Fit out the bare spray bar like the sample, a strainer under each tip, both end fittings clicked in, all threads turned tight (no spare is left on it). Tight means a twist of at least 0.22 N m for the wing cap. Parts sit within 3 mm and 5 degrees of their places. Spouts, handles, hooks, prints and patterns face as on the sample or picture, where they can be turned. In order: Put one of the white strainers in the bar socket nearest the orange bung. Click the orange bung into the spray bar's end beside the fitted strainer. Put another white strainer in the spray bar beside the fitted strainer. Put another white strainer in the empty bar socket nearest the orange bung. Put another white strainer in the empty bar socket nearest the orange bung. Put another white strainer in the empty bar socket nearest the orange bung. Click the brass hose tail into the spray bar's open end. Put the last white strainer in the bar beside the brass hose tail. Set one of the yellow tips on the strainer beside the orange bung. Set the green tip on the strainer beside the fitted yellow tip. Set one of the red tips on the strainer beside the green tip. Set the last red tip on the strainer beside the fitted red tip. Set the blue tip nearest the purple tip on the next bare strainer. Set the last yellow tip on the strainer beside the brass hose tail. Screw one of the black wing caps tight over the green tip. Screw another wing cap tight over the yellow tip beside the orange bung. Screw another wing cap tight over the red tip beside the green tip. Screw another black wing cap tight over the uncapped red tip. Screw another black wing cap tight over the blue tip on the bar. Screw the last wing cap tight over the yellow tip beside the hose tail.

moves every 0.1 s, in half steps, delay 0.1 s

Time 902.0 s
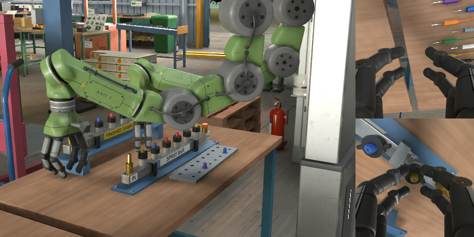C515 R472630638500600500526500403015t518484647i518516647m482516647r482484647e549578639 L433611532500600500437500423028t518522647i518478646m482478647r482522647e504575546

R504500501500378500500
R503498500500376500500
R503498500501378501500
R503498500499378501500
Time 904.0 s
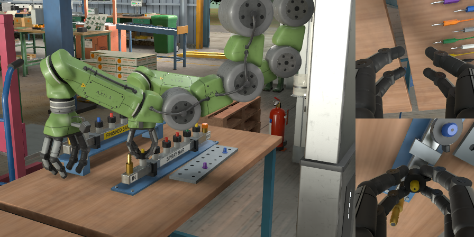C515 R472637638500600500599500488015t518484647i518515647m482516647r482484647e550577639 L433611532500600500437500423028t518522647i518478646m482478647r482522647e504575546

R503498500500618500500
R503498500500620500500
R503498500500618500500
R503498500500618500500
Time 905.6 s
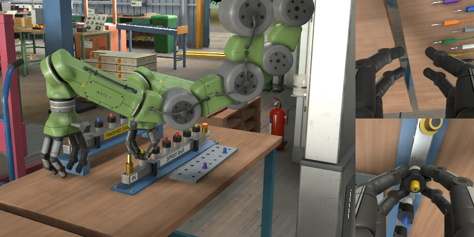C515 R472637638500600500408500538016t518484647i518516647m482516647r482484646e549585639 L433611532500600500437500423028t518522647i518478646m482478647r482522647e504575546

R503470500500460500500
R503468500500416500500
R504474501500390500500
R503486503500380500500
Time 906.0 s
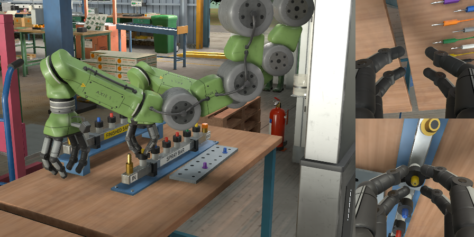C515 R472632638500600500401500514016t518484647i518516647m482516647r482484647e549583639 L433611532500600500437500423028t518522647i518478646m482478647r482522647e504575546

R501494501500376500500
R501498501500378500500
R503498500500378500500
R503500500500378500500
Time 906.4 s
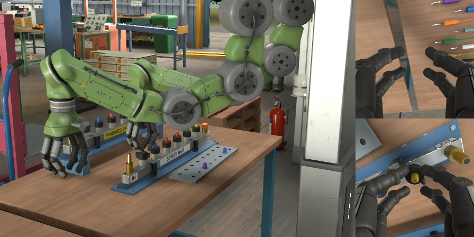C515 R472630638500600500426500432016t518484647i518516647m482516647r482484647e549581639 L433611532500600500437500423028t518522647i518478646m482478647r482522647e504575546

R503500500500378500500
R501498501500378500500
R504498501501378501500
R504498501501376501500
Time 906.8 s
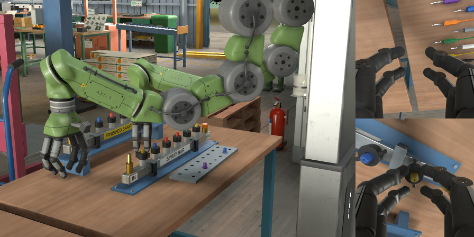C515 R472631638500600500505500400016t518484647i518516647m482516647r482484647e549579639 L433611532500600500437500423028t518522647i518478646m482478647r482522647e504575546

R503498500500378500500
R503498500500378500500
R503500500500378500500
R501498501500376500500
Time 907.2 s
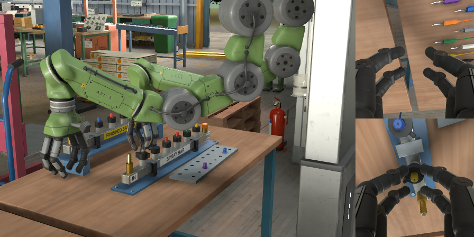C515 R472631638500600500581500441016t518484647i518516647m482516647r482484647e549577639 L433611532500600500437500423028t518522647i518478646m482478647r482522647e504575546

R503498500500376500500
R504498501500378503500
R504500501499378501500
R501498501500378500500
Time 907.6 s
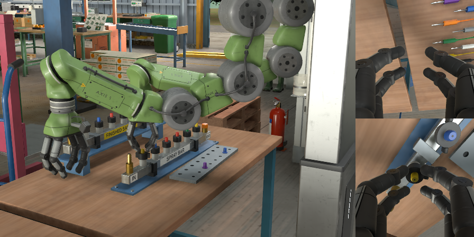C515 R472631638500600500597500526016t518484647i518516647m482516647r482484647e550574639 L433611532500600500437500423028t518522647i518478646m482478647r482522647e504575546

R503498500501382501500
R503500500501396501500
R503504500500418500500
R503520500500452500500
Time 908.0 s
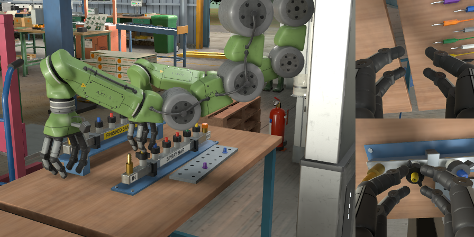C515 R472631638500600500546500589016t518484647i518516647m482516647r482484647e550572639 L433611532500600500437500423028t518522647i518478646m482478647r482522647e504575546

R503534503
R504526501
R503508500499500501500
hold
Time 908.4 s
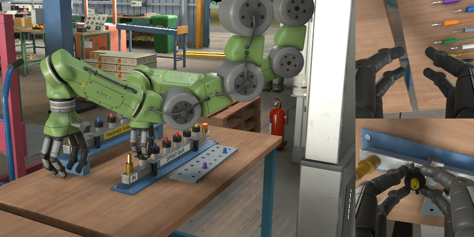C515 R472636638501600500526500597016t518484647i518516647m482516647r482484647e550573639 L433611532500600500437500423028t518522647i518478646m482478647r482522647e504575546

hold
R501502501500522500500t500504500m500497500r500503500
R501504501500548500500t500506500m500495500r500506500
R503502500500574500500t500506500m500495500
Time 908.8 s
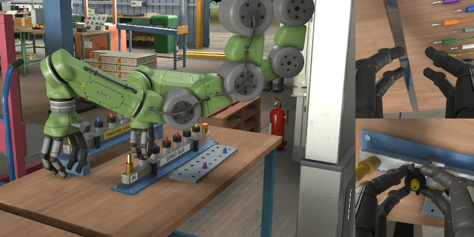C515 R472636638500600500531500595015t518485647i518516647m482516647r482485647e550573639 L433611532500600500437500423028t518522647i518478646m482478647r482522647e504575546

R504502501500594500500t500502499i500499500m500498499r500501499
R504502501500604500500t500505497i500493498m500492497r500507497
R504502501500608500500t500510495i500486495m500486494r500513494
R503500500500608500500t500513494i500483493m500483492r500517492
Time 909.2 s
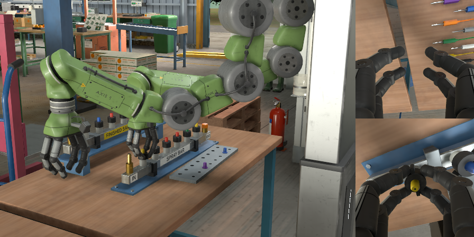C515 R472637638500600500586500550011t519488647i518515646m482514647r482488647e550576639 L433611532500600500437500423028t518522647i518478646m482478647r482522647e504575546

R503498500500608500500i500485494m500484493r500516493
R503498500500608500500i500486494m500486494
R503498500499608501500r500514494
R503498500499608501500
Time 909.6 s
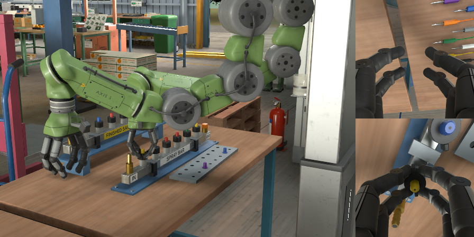C515 R472637638500600500599500485007t519490646i518513646m482511645r482490646e550578639 L433611532500600500437500423028t518522647i518478646m482478647r482522647e504575546

R503498500500608500500
R503498500499606499500
R503498500500606500500
R504496498500606500500
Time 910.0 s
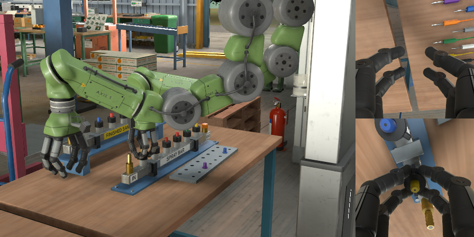C515 R472637638500600500559500419007t519490646i518513646m482511645r482490646e549580639 L433611532500600500437500423028t518522647i518478646m482478647r482522647e504575546

R504496498500608500500
R503498500499608501500
R504496498499608501500
R504496498499608501500
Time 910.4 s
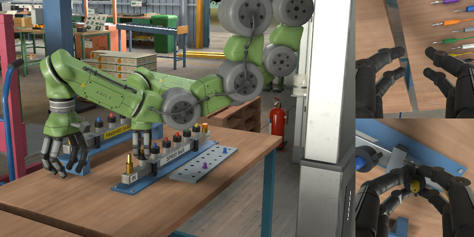C515 R472637638500600500486500401007t519490646i518512646m482511645r482490646e549582639 L433611532500600500437500423028t518522647i518478646m482478647r482522647e504575546

R503498500500604500500
R504496498500586500500
R504496498500564500500
R503496500499550501500
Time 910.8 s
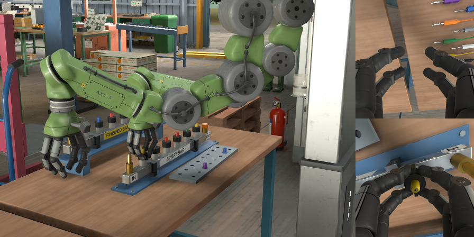C515 R472637638500600501420501439006t519490646i518512646m482511646r482490646e549583639 L433611532500600500437500423028t518522647i518478646m482478647r482522647e504575546

R503496500499544501500
R501496499500542500500
R501496499500542500500
R501496499499542501500
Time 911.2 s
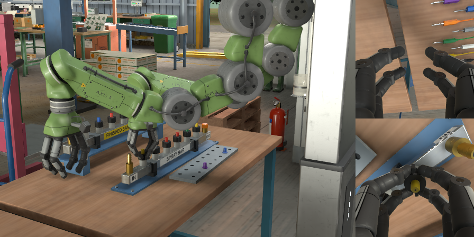C515 R472637638500600500407500464007t519490646i518512646m482511646r482490646e549584639 L433611532500600500437500423028t518522647i518478646m482478647r482522647e504575546

R501496499499542501500
R501496499500542500500
R501496499500542500500t499511495i501488494m501486494r501513494
R503496500500544500500i501488495m501486494r501512495
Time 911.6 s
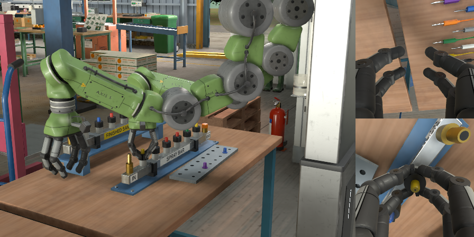C515 R472637638500600500400500497007t519489646i518512645m482512646r482491646e549584639 L433611532500600500437500423028t518522647i518478646m482478647r482522647e504575546

R503496500500542500500
R501496499499534501500
R503498500500492500500i501488495m501485494r501511495
Ri501489495m501485494r501511495
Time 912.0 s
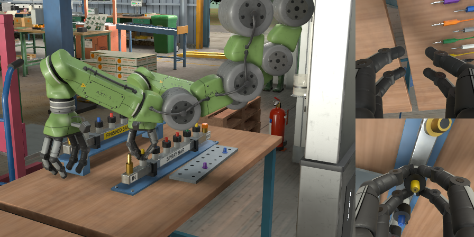C515 R472637638500600500402500519007t518488646i518511645m482513646r482491646e549584639 L433611532500600500437500423028t518522647i518478646m482478647r482522647e504575546

R503498500500494500500i501488494m501485493r501512494
Ri501487494m501486494r501513494
hold
Rt499507497i501491496m501490496r501509496
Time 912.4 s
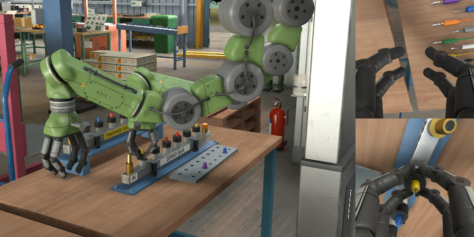C515 R472637638501600500401501511007t519490646i518512645m482512646r482491646e549584639 L433611532500600500437500423028t518522647i518478646m482478647r482522647e504575546

Rt500502499i500497499m500497499r500503499
R503496500499500501500t500499500i500501500m500501500r500499500
R503494500t500499500i500501500m500501500r500499500
R503492500t500498500i500501500m500502500r500498500
R504480501t500498500i500502500m500502500r500498500
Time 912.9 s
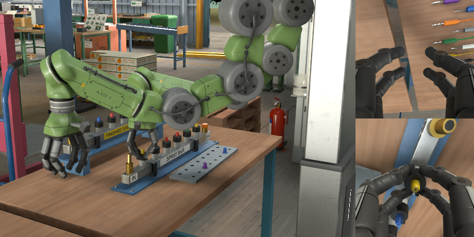C515 R472637638500600500401500511011t519488646i518514646m482513646r482489646e549584639 L433611532500600500437500423028t518522647i518478646m482478647r482522647e504575546

R508462500t500493500i500506500m500506500r500492500
R524440501t500486500i500513500m500513500r500485500
R540424502t500487500i500513500r500485500
R552418503i500508500r500490500
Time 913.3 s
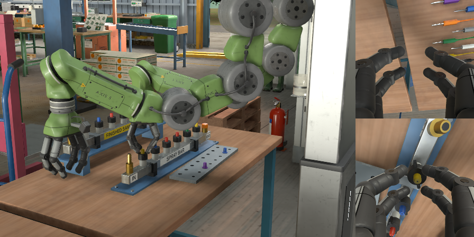C515 R475628638500600500401500511030t519477647i518523646m482522646r482478646e552583639 L433611532500600500437500423028t518522647i518478646m482478647r482522647e504575546

R554424502r500496500
R541444501
R527464501
R513484501
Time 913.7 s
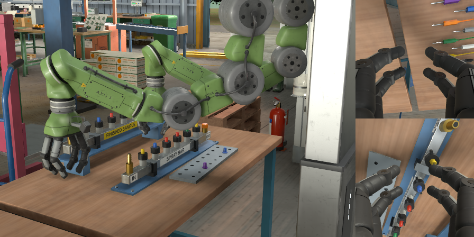C515 R484614638499600499401499511041t519472646i518528646m482527646r482472646e557579639 L433611532500600500437500423028t518522647i518478646m482478647r482522647e504575546

hold
hold
hold
Re506490500
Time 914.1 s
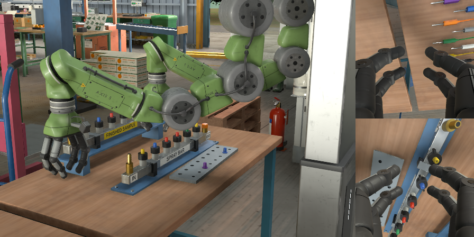C515 R485613638500600499401500511041t519472646i518528646m482527646r482472646e557578639 L433611532500600500437500423028t518522647i518478646m482478647r482522647e504575546

Re506484500 Le497502500
R504498501
hold
hold
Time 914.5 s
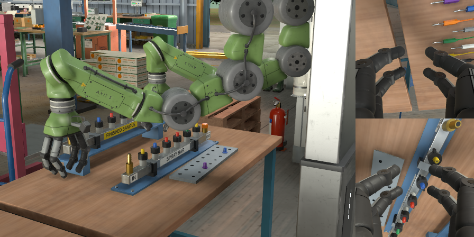C515 R485613638500600500401500511041t519472646i518528646m482527646r482472646e558576639 L433610532500600500437500422028t518522647i518478646m482478647r482522647e504575546

hold
hold
hold
hold
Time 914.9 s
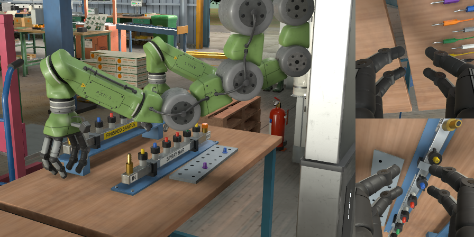C515 R485613638500600500401500511041t519472646i518528646m482527646r482472646e558576639 L433611532500600500437500423028t518522647i518478646m482478647r482522647e504575546

hold
hold
hold
hold
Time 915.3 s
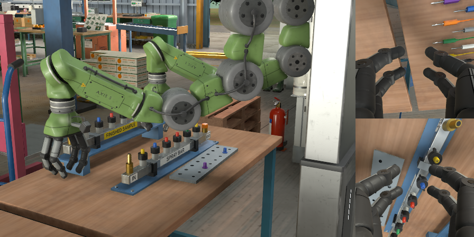C515 R485613638500600500401500511041t519472646i518528646m482527646r482472646e558576639 L433611532500600500437500423028t518522647i518478646m482478647r482522647e504575546

done
